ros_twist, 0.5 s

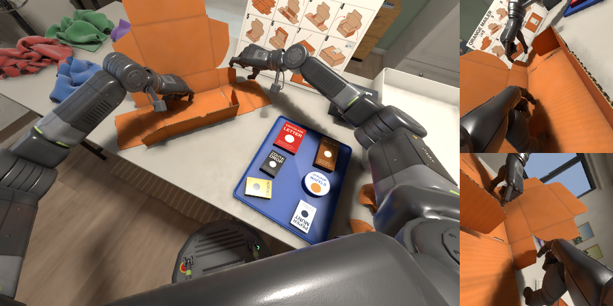R 700 -203 830, 55 19 -81, 39 80 45, 45, tips 15 6 121, 15 88 122, 6 44 74, -10 40 66, -21 39 60. L 608 45 793, 20 6 -98, -44 90 -4, 40, tips 11 -10 119, 15 -87 122, 6 -44 75, -10 -40 66, -22 -39 60. Base. Camera 142 -17 1245, 46 -14 -88, -22 -97 4

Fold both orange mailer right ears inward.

right_twist: {linear: {x: -0.158, y: 0.056, z: -0.003}, angular: {x: -0.21, y: 0.23, z: 0.02}}
right_gripper: {position: 0.044}
right_thumb: {thumb_x: 0.000, thumb_y: 0.000, thumb_z: 0.000}
right_index: {index_x: 0.000, index_y: 0.000, index_z: 0.000}
right_middle: {middle_x: 0.000, middle_y: 0.000, middle_z: 0.000}
right_ring: {ring_x: 0.000, ring_y: 0.000, ring_z: 0.000}
right_little: {little_x: 0.000, little_y: 0.000, little_z: 0.000}
left_twist: {linear: {x: -0.001, y: -0.001, z: 0.001}, angular: {x: 0.00, y: 0.00, z: 0.00}}
left_gripper: {position: 0.045}
left_thumb: {thumb_x: 0.001, thumb_y: -0.005, thumb_z: 0.000}
left_index: {index_x: 0.002, index_y: -0.003, index_z: -0.001}
left_middle: {middle_x: 0.000, middle_y: 0.000, middle_z: 0.000}
left_ring: {ring_x: 0.000, ring_y: 0.000, ring_z: 0.000}
left_little: {little_x: 0.000, little_y: 0.000, little_z: 0.000}
cmd_vel: {linear: {x: 0.000, y: 0.000}, angular: {z: 0.000}}
